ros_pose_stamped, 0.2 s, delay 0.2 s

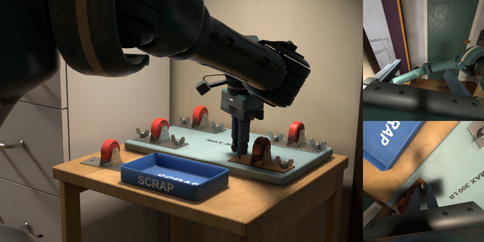R 578 -293 51, 1 1 -100, 82 58 1, 15. L 400 -85 470, -26 -96 -7, -93 27 -26, 110. Base. Camera -588 -463 398, 94 24 -24, 25 -97 1
right_pose: {position: {x: 0.5783, y: -0.2926, z: 0.0509}, orientation: {x: 0.459, y: 0.888, z: 0.005, w: 0.001}}
right_gripper: {position: 0.0148}
left_pose: {position: {x: 0.4002, y: -0.0854, z: 0.4704}, orientation: {x: 0.363, y: -0.635, z: 0.482, w: 0.483}}
left_gripper: {position: 0.1100}
base: {forward: 0.0000, left: 0.0000, turn_left: 0.000}

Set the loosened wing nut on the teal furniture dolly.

right_pose: {position: {x: 0.5870, y: -0.2999, z: 0.0680}, orientation: {x: 0.510, y: 0.860, z: 0.005, w: 0.001}}
right_gripper: {position: 0.0000}
